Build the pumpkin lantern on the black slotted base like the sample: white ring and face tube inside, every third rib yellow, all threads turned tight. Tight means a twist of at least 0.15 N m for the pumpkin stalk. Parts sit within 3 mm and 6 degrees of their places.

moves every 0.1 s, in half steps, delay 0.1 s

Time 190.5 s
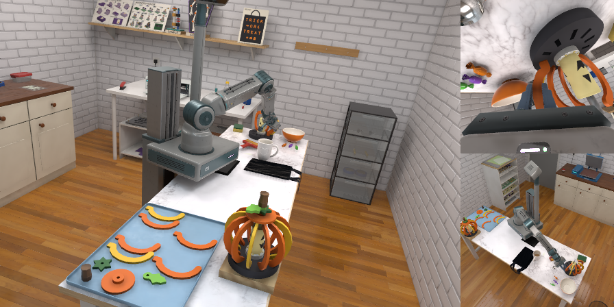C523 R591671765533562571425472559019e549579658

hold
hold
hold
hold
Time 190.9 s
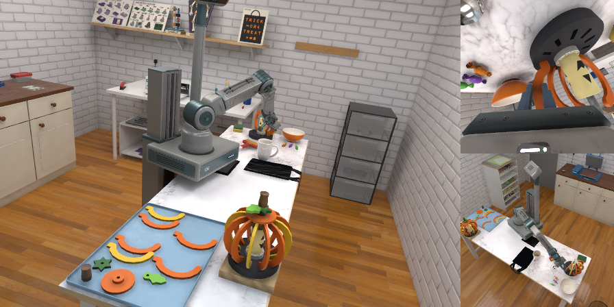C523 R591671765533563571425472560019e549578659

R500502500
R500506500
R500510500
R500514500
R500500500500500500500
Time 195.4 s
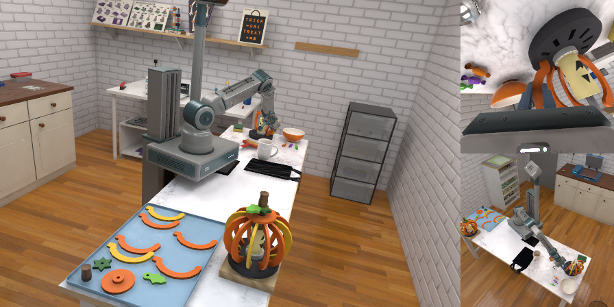C523 R590671766532564570425472560019e548578660

R500502500498496499500
R499504502498492499500
R498506499498498499500
R497506497498506499500
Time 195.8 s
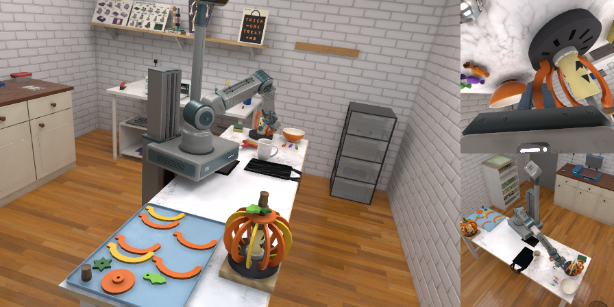C523 R590671766530564571423472558019e549578659

R497506497498510499500
R497506497498508501500
R498508499498502501500
R500508500498494501500
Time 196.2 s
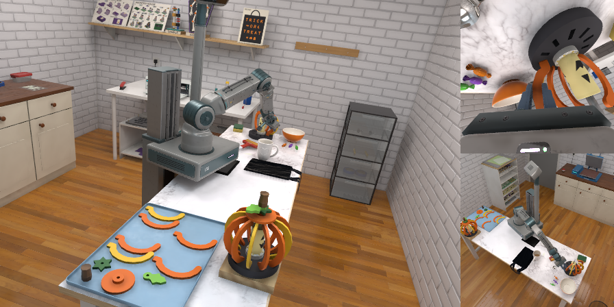C523 R590671765534564569427472562019e546577661

hold
hold
hold
R498510499
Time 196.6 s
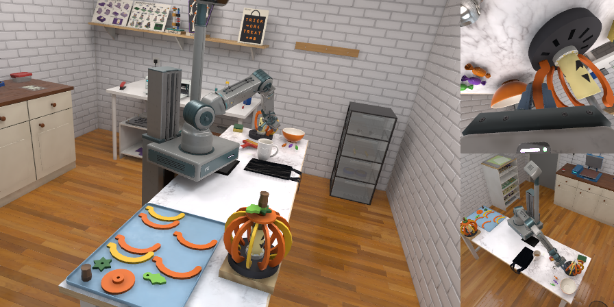C523 R590671765532564570425471560019e548578660

R498512499498498499500
R498516499
R498520499
R498524499
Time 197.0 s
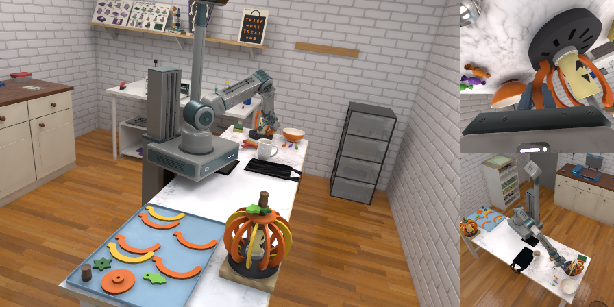C523 R590671765532563571425471560019e548578660

R500502500498500499500
hold
hold
hold
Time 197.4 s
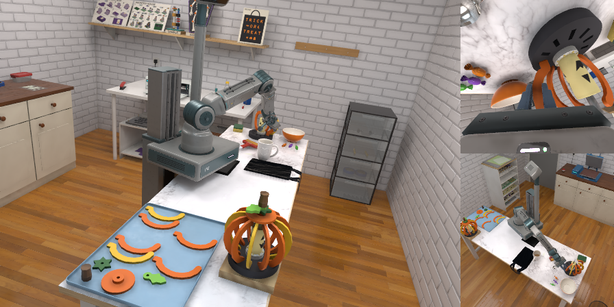C523 R590671765532563571425471560019e548578659

hold
hold
R498492499498500501500
R498484499
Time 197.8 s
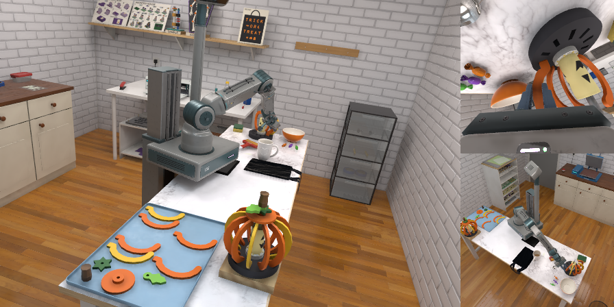C523 R590671765532563570425472560019e548578660

R498484499498500499500
R501494498
hold
hold
hold
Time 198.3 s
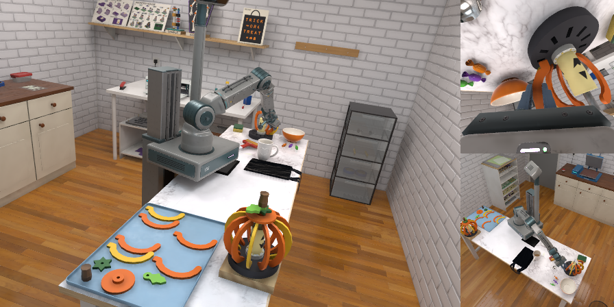C523 R590669765532565569425472560019e546575661

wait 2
R500504500510502494500
R502504499518502488500
R505502497515502492500
hold
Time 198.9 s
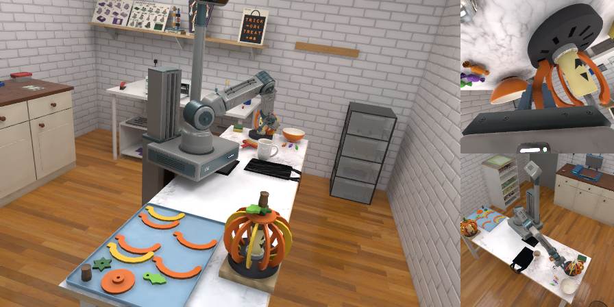C523 R590670765536557574424471559019e551579657

hold
hold
hold
hold
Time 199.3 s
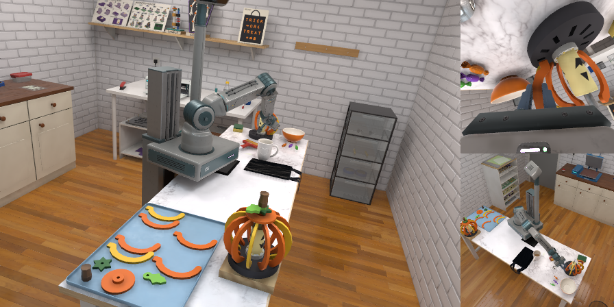C523 R590669765536556574424471559019e553580655

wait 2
R500502500
R500506500
R498510499
R500508500
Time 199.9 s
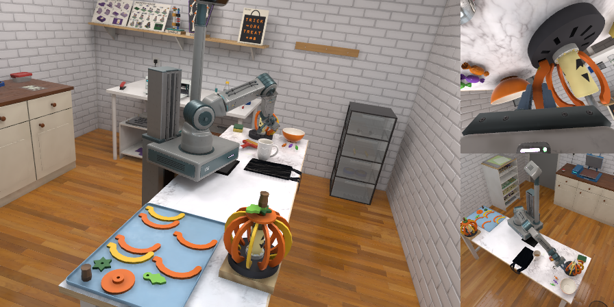C523 R590670766536556574424471559019e553581655

R501508498
R501510498
R498510499
R498510499
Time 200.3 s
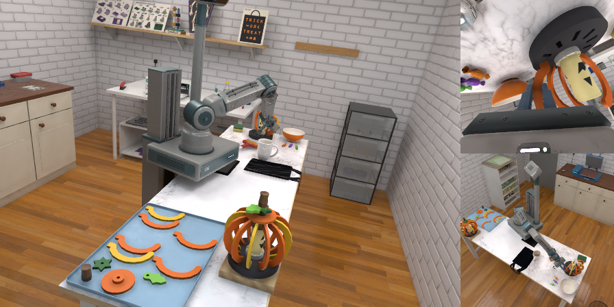C523 R590672765536556574424471559019e553582655

R500508500
R500508500
R500508500
R498510499
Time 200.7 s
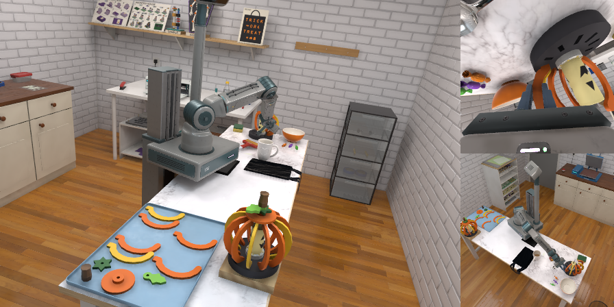C523 R590674765536556574424471559019e554584656

R500510500
R501508498
hold
R500500500500500500500
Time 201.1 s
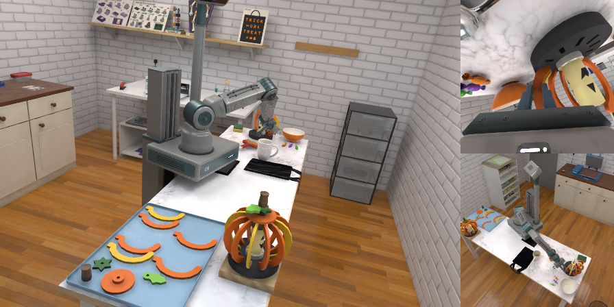C523 R590675765536555575424470558019e555586655

R500500500498500499500
hold
hold
hold
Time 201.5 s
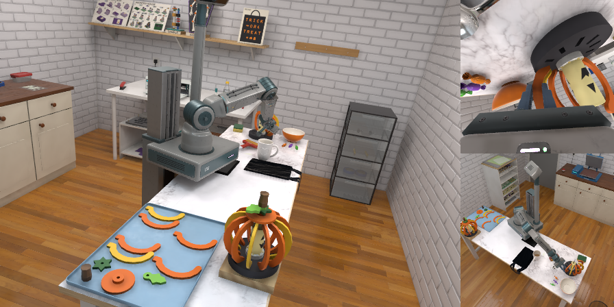C523 R590675765536556575424471558019e554585656

hold
R500502500500500500514
hold
hold
hold
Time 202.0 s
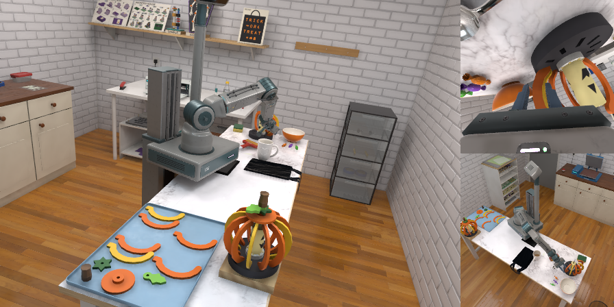C523 R590676765536556575424471558033e554586655

R499496498
R493490479
R487484457
R481464436499500502500
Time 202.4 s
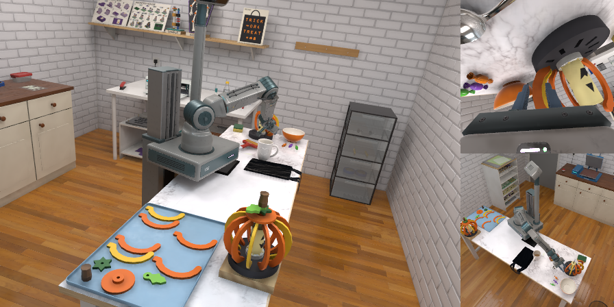C523 R589674763536556575424471558033e555584654

R475444426501500502500
R473434420505500505500
R475436412507498510500
R479440407508498515500
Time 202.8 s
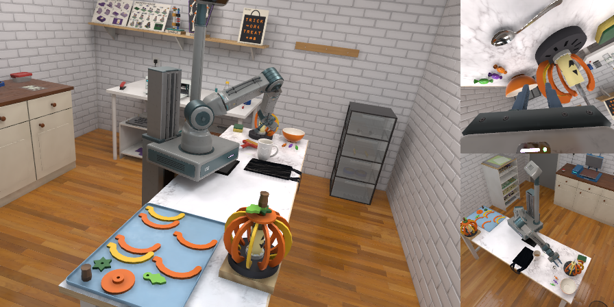C523 R584662746534555576425467558033e557571640

R480448403510498517500
R479456398511498520500
R482464395512496522500
R483472391512496522500
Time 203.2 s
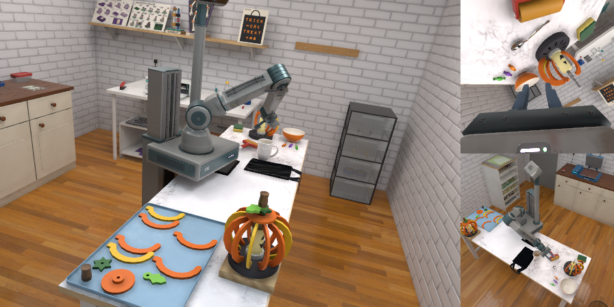C523 R580652725526554580430453554033e560563614

R483478389510496524500
R483484389509498526500
R483488389509498526500
R481494389509496526500
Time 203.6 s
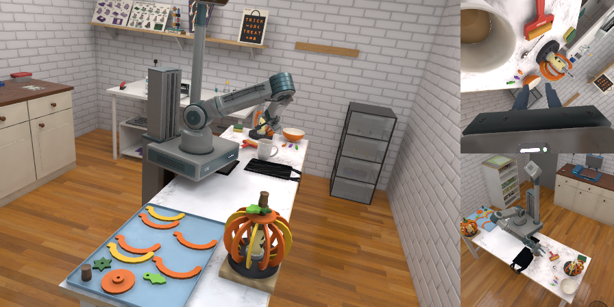C523 R576647701516551584439438549033e561567583

R482496387508496525500
R480500388505498526500
R475502389505498526500
R471504390503496526500
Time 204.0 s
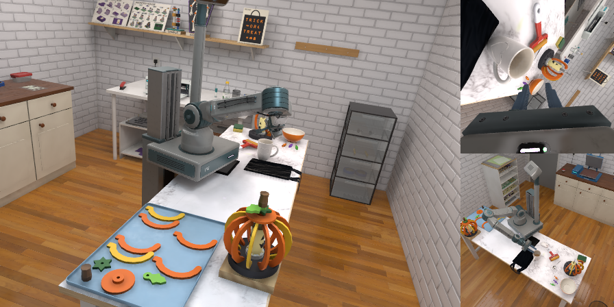C523 R572646677505549587451426545033e552575553

R469508389503496526500
R464510390501498527500
R460510391501498527500e417504433
R458510392499496527500
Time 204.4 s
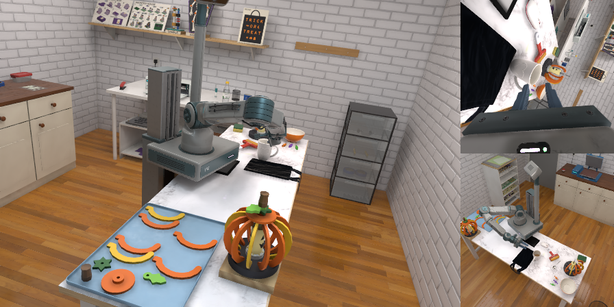C523 R565648654494548588465417543033e536581533

R455512394499496527500
R453512395497496526500
R450512397495498526500
R448514398494498527500
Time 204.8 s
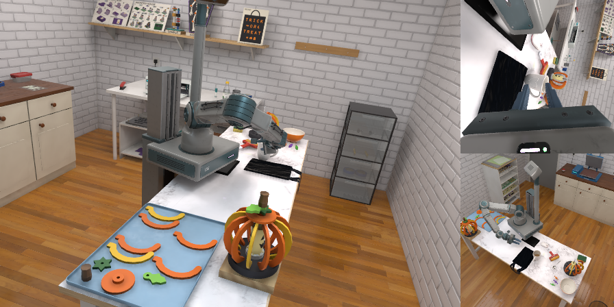C523 R555650631483547587480412544033e518580522

R443514399492496527500
R441514398491496524500e436474490
R438512402491496524500
R436512403490498526500
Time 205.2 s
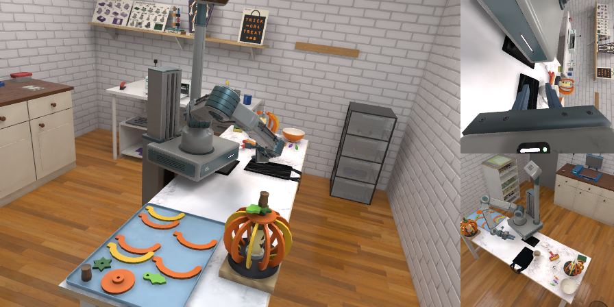C523 R543653609473548584496413549033e502574519

R434514402489498526500
R432512404487496523500
R430512403487496523500e460472509
R429512405485496523500e464476511
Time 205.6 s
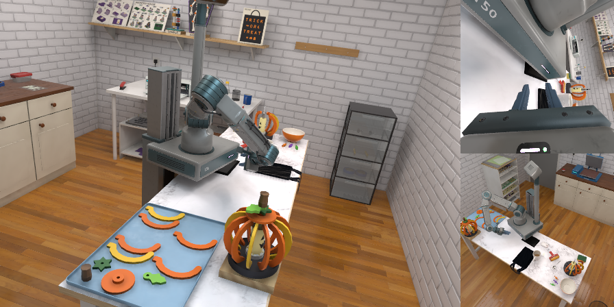C523 R529655589463549579510417556033e491567519

R429512405485496523500e468476510
R429510407483498522500e474476511
R427512407483498522500e476478512
R425512406482496520500e480482511
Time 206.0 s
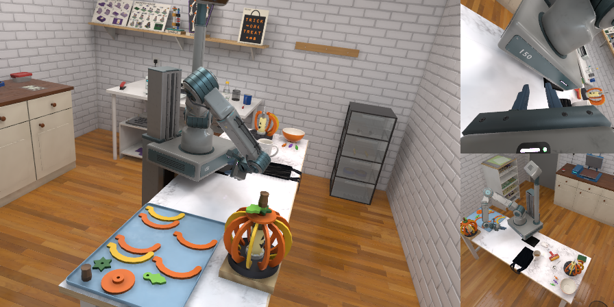C523 R514658569455551573522427564033e483562521

R427512407480496519500e481486509
R427512407480496519500e483488508
R427512407481496517500e484492506
R427512407479496517500e484494504
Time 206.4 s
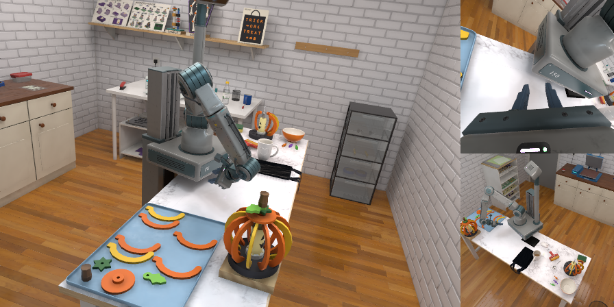C523 R498661549446553565529439574033e478559523

R427512407477496516500e487496503
R427512405477498516500e487500501
R428512403477498514500e488504499
R428514403477496514500e488506497
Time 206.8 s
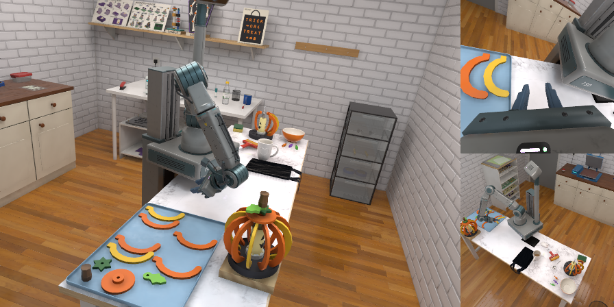C523 R483663529439556556534455583033e475558524

R428516403476496512500e489510495
R430518403474496511500e488512492
R432518402474496511500e488516490
R434518402474496509500e489520489
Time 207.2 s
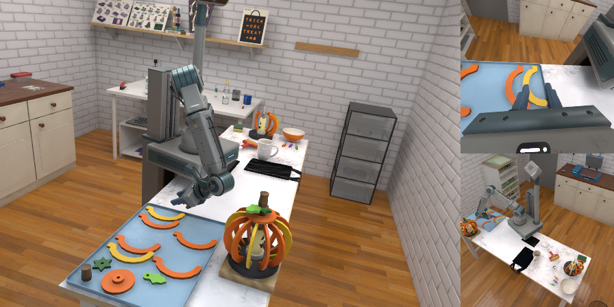C523 R468667509433560544536473590033e471561523

R435520400475496508500e489524487
R436522401477496506500e490530485
R439524400479496507500e488538482
R441526400482498503500
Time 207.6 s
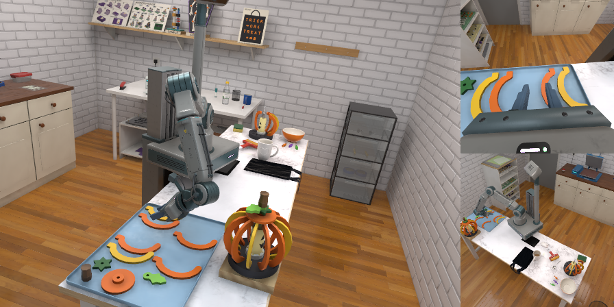C523 R454672488429563533535490593033e469566520

R440528402485498502500
R448532413489498501500
R460536427493498502500
R476538452
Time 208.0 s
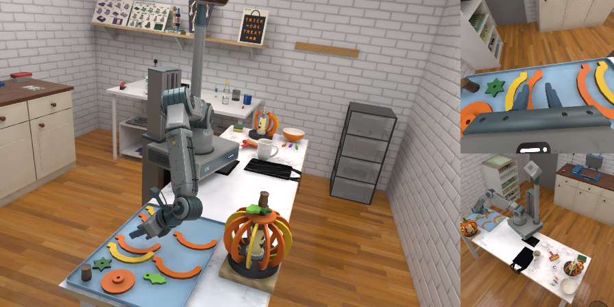C523 R442678469429564528535498594033e466577515

R489536478e495540488
R498524493
hold
hold
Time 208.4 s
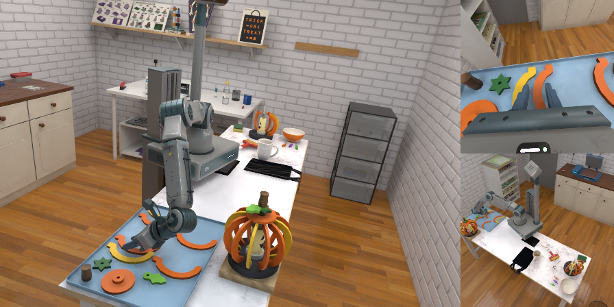C523 R440685465428564527534500594033e465587512

hold
R500500500
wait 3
R501504498
R501508498
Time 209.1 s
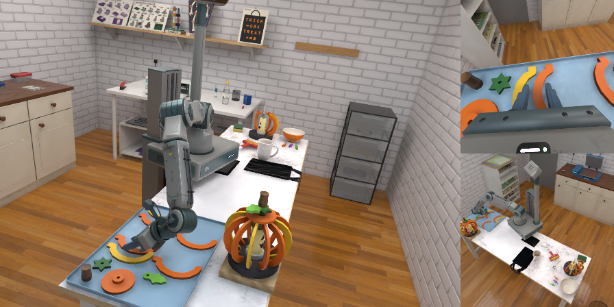C523 R440685465428564526534500594033e466587512

R501510498
R500510500
R502510501
R502510501
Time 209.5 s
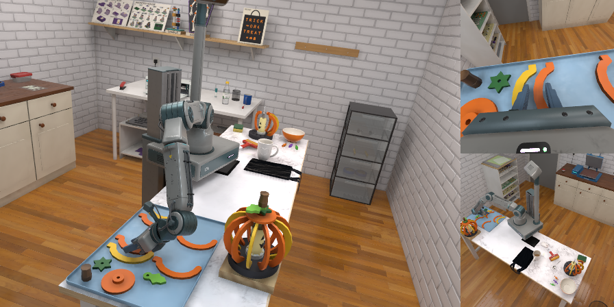C523 R440687464428564526534500594033e466588511

R500510500
R500510500
R500510500
R500500500
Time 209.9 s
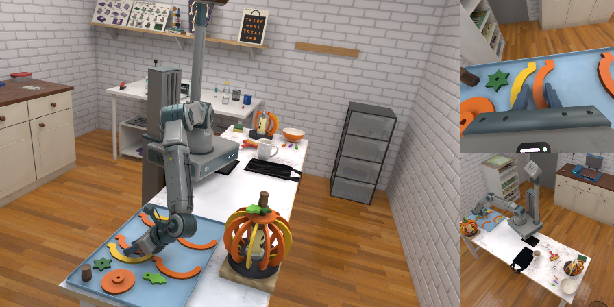C523 R440689464428564526534500594033e466590511

hold
hold
hold
hold
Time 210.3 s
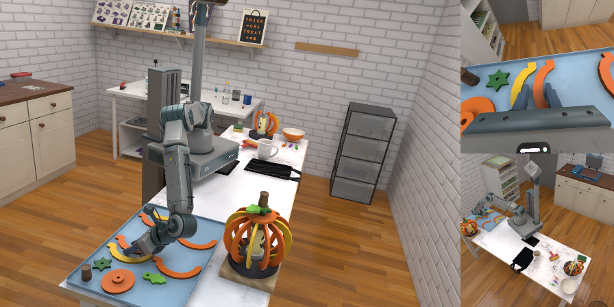C523 R440689464428564526534500594033e467590511

hold
R500500500500500500467
hold
hold
hold
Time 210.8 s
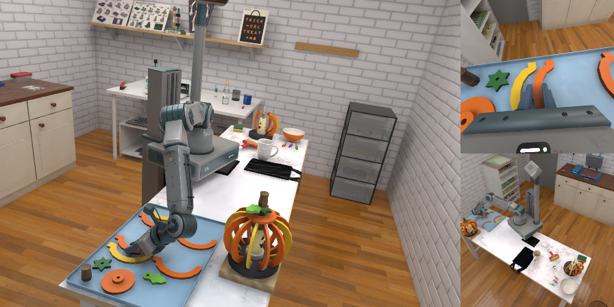C523 R440689464428564526534500594019e466590511

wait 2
R501478502
R503458505
R518452518
R536458535501500498500
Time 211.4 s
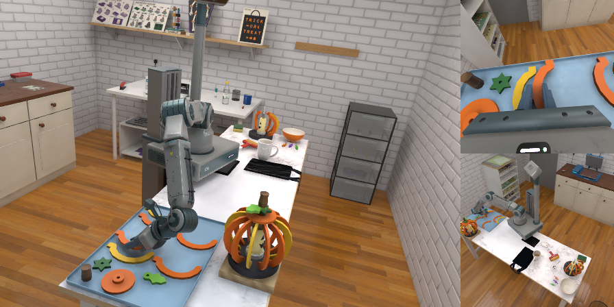C523 R441683465428564526534500594019e467586512

R556460553499498496500e506434523
R568460567500498494500
R574464575502498492500
R579468574503498490500
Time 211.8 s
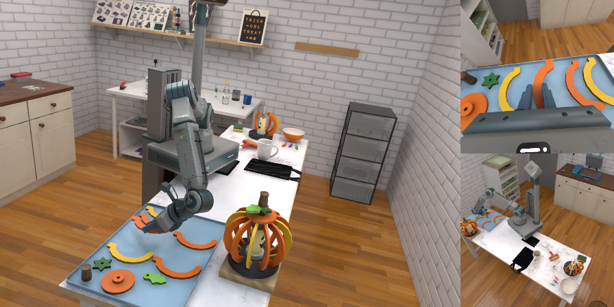C523 R453674478430567524532499595019e468572517

R581470575501496488500e512440532
R579470574500496485500
R579472574500496484500
R581472575503496482500
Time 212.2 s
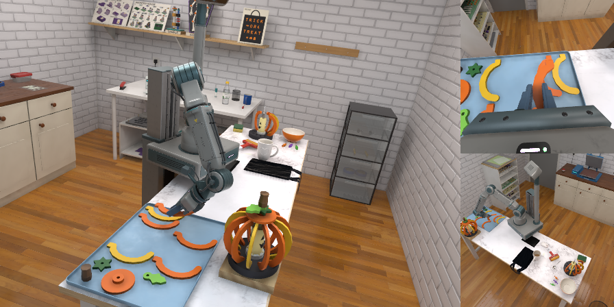C523 R470667494435573522529496596019e472558524

R583472575503496482500e509454536
R581472573503496482500e509458534
R581474573500496484500e513460535
R583474573501494482500e515460535
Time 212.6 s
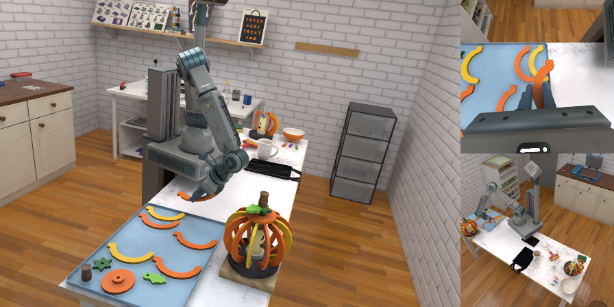C523 R487661510444580521524491597019e475548532

R583474575503494482500e517462536
R581474575503496482500e517466536
R580474577500496484500e516468538
R580472577500494484500e516470538
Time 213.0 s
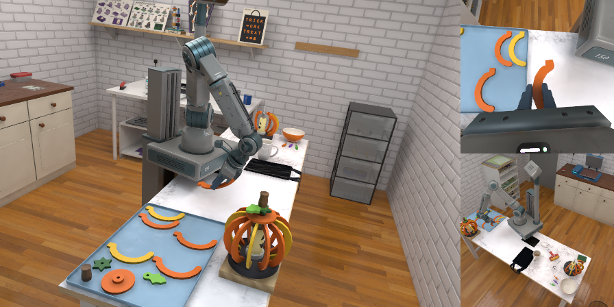C523 R504656527454586520519488597019e479539540

R580474579501494482500e517472536
R580474579503496482500e517474534
R579474580503496482500e517476534
R577476582503494482500e517478534
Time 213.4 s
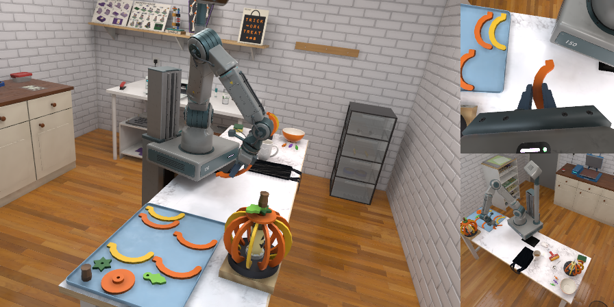C523 R521650544464591518513486598019e483533548

R574476583501494482500e517480534
R574476585501496482500
R573476587503496482500
R570476590503494482500
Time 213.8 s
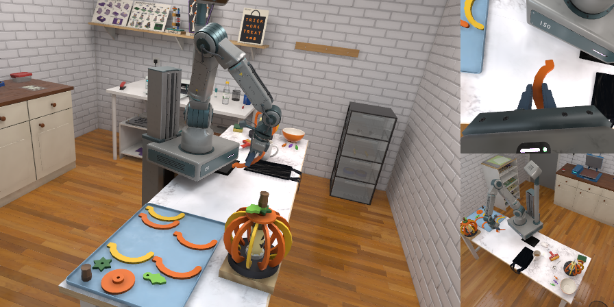C523 R536645562475595517507484598019e487528556

R568476592503494482500e519488530
R565478593501494482500e519490528
R563478595501496482500e521490529
R560480596503496482500
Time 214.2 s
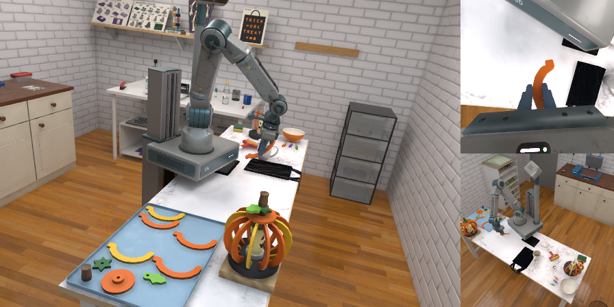C523 R550640582486598517501483598019e491525563

R555482599503494482500
R550482601503494482500
R545482604501494482500
R543486606500496484500
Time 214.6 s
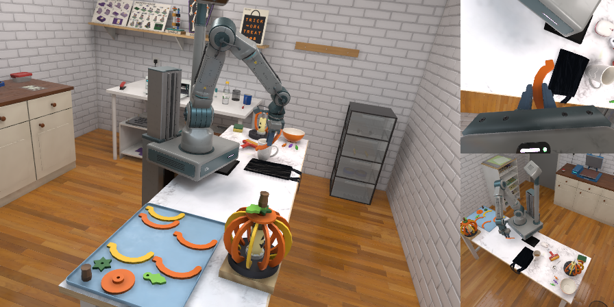C523 R561636604498598518494482598019e496523571

R539488606502496484500
R534490607503494482500
R530490608501494482500e528498541
R527492610501494482500
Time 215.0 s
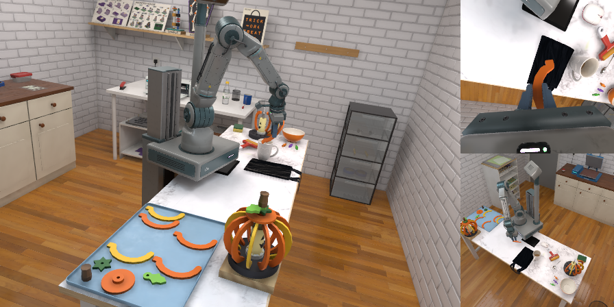C523 R568633627509598519488482598019e502521581

R525496609502494484500
R521496610502494484500
R519500611501494482500
R516502613501496482500
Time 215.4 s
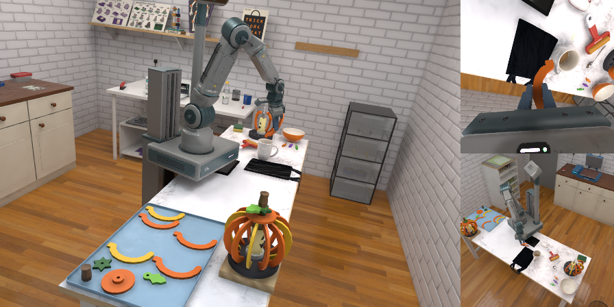C523 R573633651520596520482483597019e509521591

R514504612503496482500
R512506611503494482500
R510508611500494484500
R508512612500494484500
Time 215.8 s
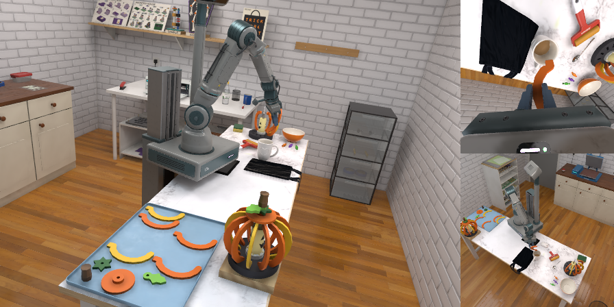C523 R576634675531592522476485596019e516523606

R508516612501494482500e527524580
R506520610501494482500
R507524608501494482500
R507526608500494484500
